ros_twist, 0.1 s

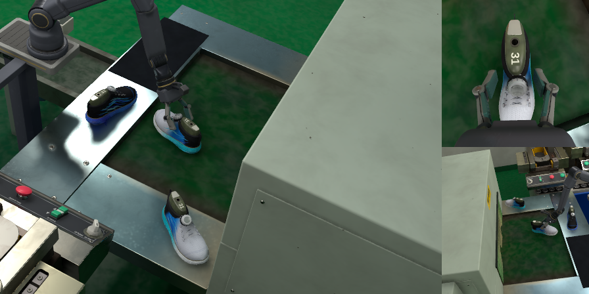R 590 72 77, 58 -20 -79, -33 -94 0, 66. Camera 1126 -1209 1474, -19 66 -73, 89 43 15

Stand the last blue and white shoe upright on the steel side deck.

twist: {linear: {x: 0.000, y: 0.000, z: 0.000}, angular: {x: 0.00, y: 0.00, z: 0.00}}
gripper: {position: 0.064}
